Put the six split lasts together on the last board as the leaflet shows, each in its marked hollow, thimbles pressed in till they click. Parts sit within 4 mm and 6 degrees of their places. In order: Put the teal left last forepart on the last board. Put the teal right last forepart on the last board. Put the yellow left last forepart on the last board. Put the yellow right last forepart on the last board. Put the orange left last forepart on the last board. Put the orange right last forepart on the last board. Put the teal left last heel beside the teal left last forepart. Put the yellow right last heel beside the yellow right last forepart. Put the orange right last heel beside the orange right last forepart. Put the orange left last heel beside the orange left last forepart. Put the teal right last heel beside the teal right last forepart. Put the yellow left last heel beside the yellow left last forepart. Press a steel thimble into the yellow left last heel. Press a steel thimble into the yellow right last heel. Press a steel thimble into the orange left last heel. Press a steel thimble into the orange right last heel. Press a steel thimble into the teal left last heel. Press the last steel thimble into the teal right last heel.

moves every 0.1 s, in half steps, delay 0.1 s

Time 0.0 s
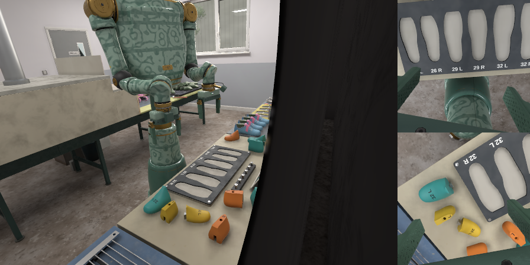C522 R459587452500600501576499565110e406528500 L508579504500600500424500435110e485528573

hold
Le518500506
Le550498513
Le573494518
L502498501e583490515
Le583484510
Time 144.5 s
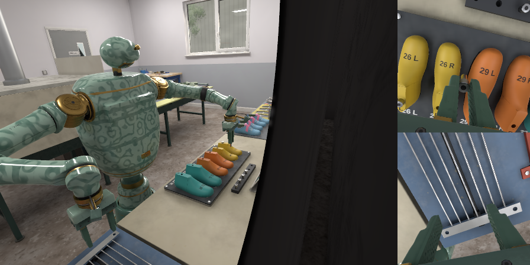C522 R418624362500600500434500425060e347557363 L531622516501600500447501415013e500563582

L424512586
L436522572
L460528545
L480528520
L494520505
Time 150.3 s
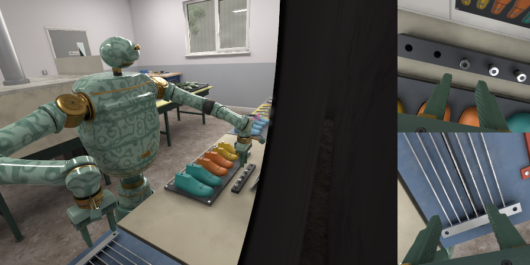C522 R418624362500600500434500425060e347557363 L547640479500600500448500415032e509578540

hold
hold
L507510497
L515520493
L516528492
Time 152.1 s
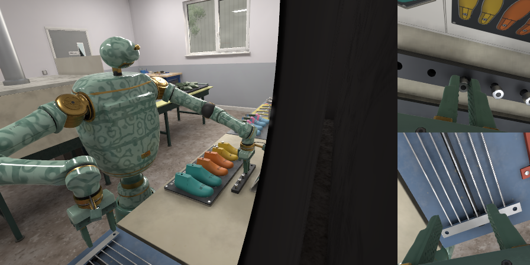C522 R418624362500600500434500425060e347557363 L550648477499600500448500415013e507581534

L499450502
L499420502
L494404505e520452524
L475402521
L451416544
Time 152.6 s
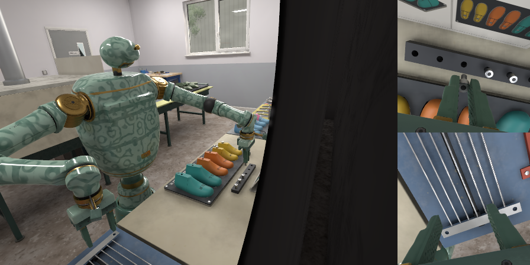C522 R418624362500600500434500425060e347557363 L548629479500600500448500415013e511572541

L427450564
L412482575
L403500581
L403500581
L403500581
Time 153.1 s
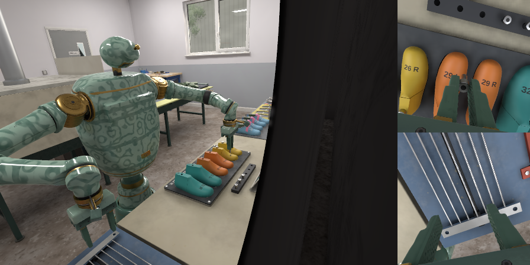C522 R418624362500600500434500425060e347557363 L527622497501600500448500415013e507567567

L406502580
L413508573
L426514563500502500500
L451520541
L472522522
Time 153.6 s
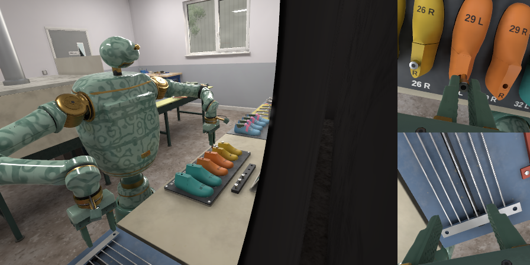C522 R418624362500600500434500425060e347557363 L507625514501600499447500415013e498562585

L490516507
L498508503
L500502500
hold
hold
hold
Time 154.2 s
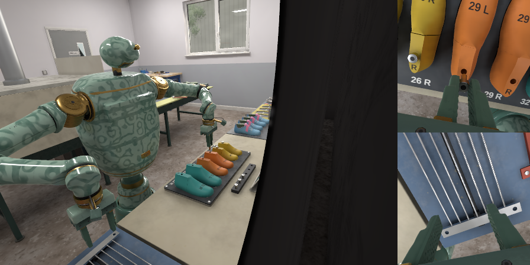C522 R418624362500600500434500425060e347557363 L506627515501600500447500415013e497562586

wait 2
L499504502
L499508502
L500510500
L500510500
L500510500
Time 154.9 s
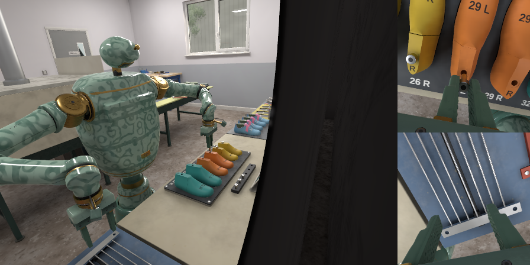C522 R418624362500600500434500425060e347557363 L506629515501600500447500415013e497563586

L499510502
L499508502
L500508500
L500508500
L500508500
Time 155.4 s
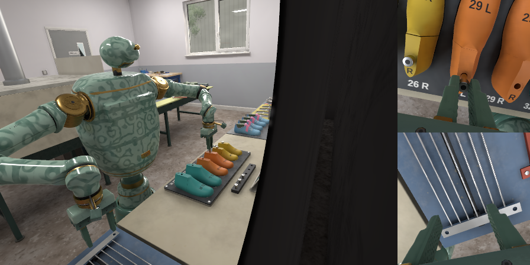C522 R418624362500600500434500425060e347557363 L506632515501600500447500415013e497564586

L500506500
hold
hold
hold
L499506502
L500516500
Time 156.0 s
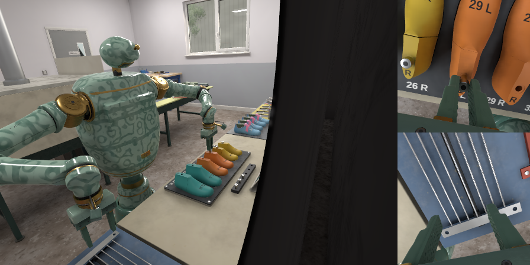C522 R418624362500600500434500425060e347557363 L506633515501600500447500415013e497565585

L498520499
L498518499
L500516500
L500516500
L500518500
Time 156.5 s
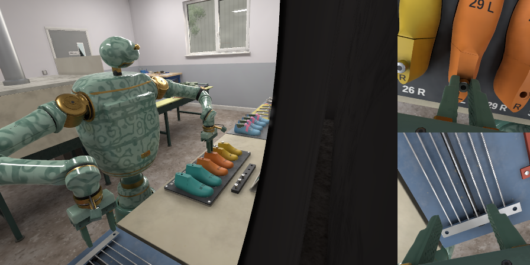C522 R418624362500600500434500425060e347557363 L506637515501600500447500415013e497567585

L500522500
hold
L499518502
L499510502
L499502502
L500500500
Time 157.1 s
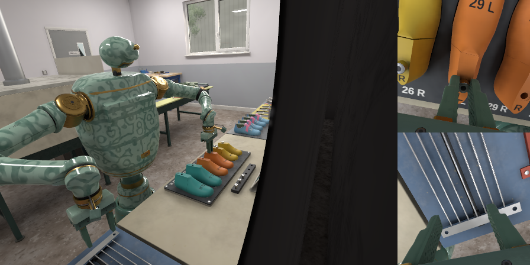C522 R418625362500600500434500425060e347557363 L506637515501600500447500415013e497567585

hold
hold
hold
L500500500500500500515
L501496498
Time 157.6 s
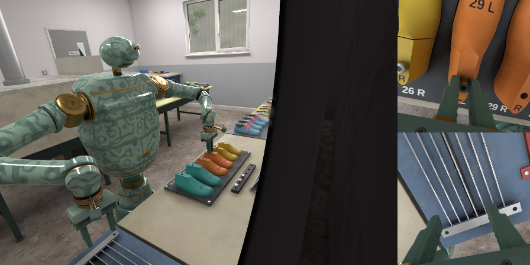C522 R418624362500600500434500425060e347557363 L506637514501600500447501415018e497567585

L509484487
L524472470
L546476439
L567488413499500502504
L579496397
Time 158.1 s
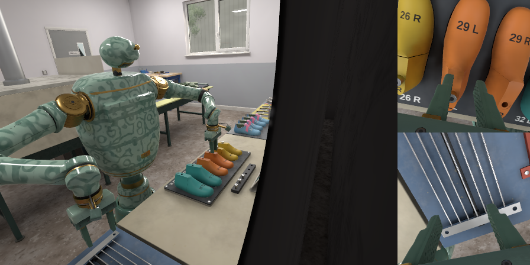C522 R418624362500600500434500425060e347557363 L515633503500600500447500415032e503570574

L581498393500500500500
L581498393
L580500395
L574514403
L563528419
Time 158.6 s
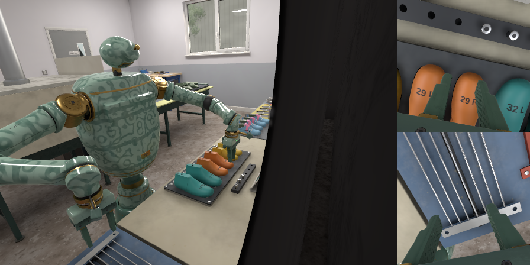C522 R418624362500600500434500425060e347557363 L536634476499600500447500415032e510574543

L538538451
L517536480
L505524496
hold
hold
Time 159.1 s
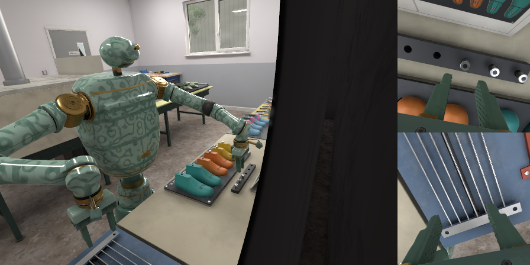C522 R418624362500600500434500425060e347557363 L541641469500600500447500415032e509577533

L499500502
L500502500
L507510497
L513518495
L516528494
L515530493500500500500
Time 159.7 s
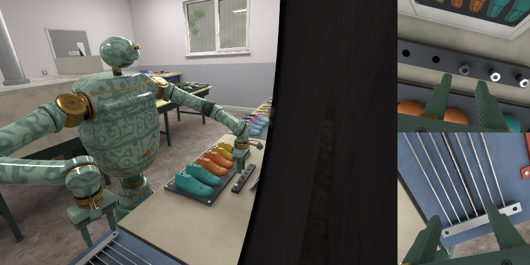C522 R418624362500600500434500425060e347557363 L543644468500600500447500415032e508579531

L508526496
L504516498500500500490
L500508500
L500502500
hold
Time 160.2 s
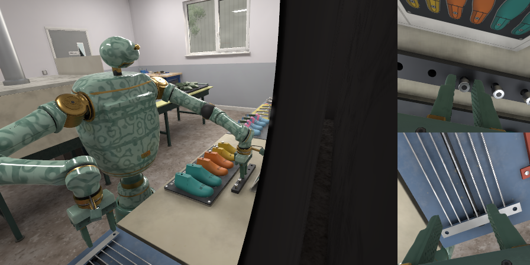C522 R418624362500600500434500425060e347557363 L544649468500600500447500415022e507580528

L500498500500500500478
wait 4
L499500502
hold
hold
hold
L500476500
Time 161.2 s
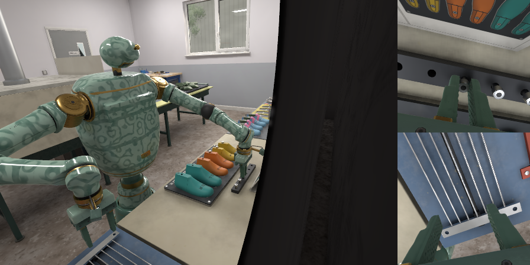C522 R418624362500600500434500425060e347557363 L544649468500600500447500415013e507580528

L500452500
L499420502
L495402504
L473402517
L445416532
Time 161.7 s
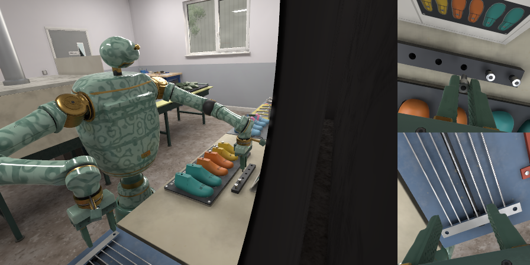C522 R418624362500600500434500425060e347557363 L544631468500600500447500415013e511572534

L418450550
L402480558
L394498562
L391500563
L391502563
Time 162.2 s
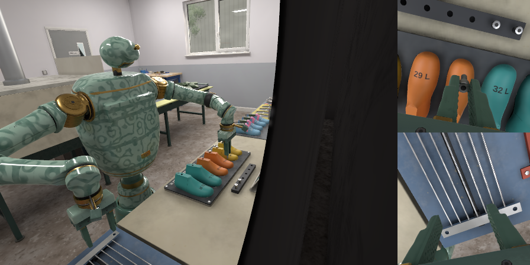C522 R418624362500600500434500425060e347557363 L521622481501600499447500415013e510569555

L394502562
L402508558
L417514547
L446520530
L473522517500498500500
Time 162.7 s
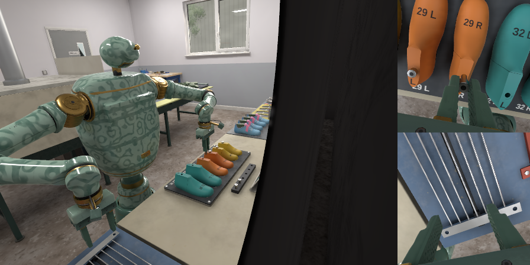C522 R418624362500600500434500425060e347557363 L497624495500600500447500415013e507568567

L490516507
L496508502500500500500
hold
hold
hold
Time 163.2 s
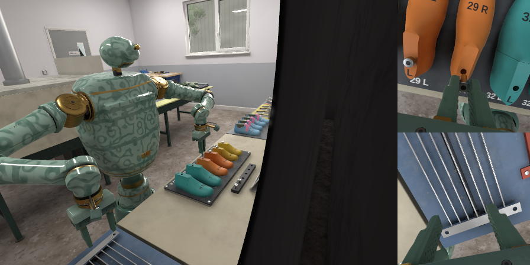C522 R418624362500600500434500425060e347557363 L495627497500600500447500415013e506570568

L499502502
L499506502
L500510500e496512502
L500510500
L500510500
L500508500
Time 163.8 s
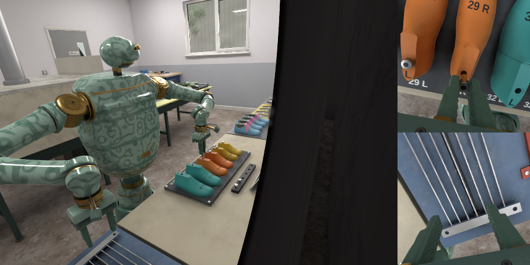C522 R418624362500600500434500425060e347557363 L495630497500600500447500415013e505572568

L499510502
L499510502
L500510500
L500508500
L500506500
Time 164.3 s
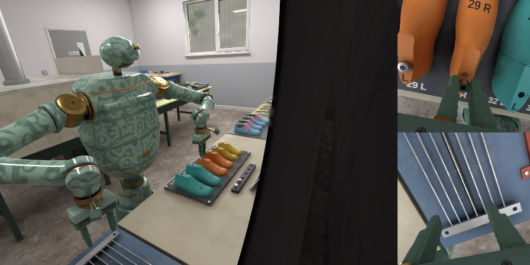C522 R418624362500600500434500425060e347557363 L495632497500600500447500415013e505573568

hold
hold
hold
L497508500
L497516500
L500520500
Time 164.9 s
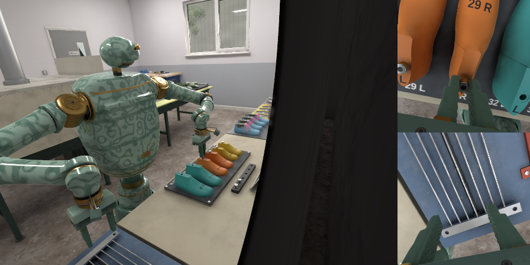C522 R418624362500600500434500425060e347557363 L495635497500600500447500415013e504574568

L500518500
L498518499
L499516502
L499520502
L499522502
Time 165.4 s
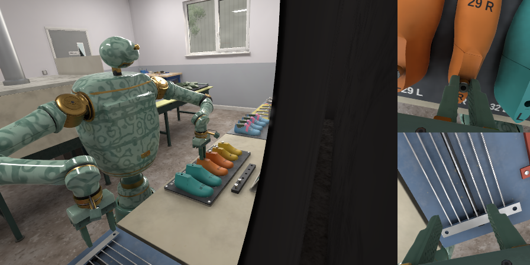C522 R418624362500600500434500425060e347557363 L495637496501600500447500415013e503575568

hold
L499520502
L499512502
L499504502
L499502502
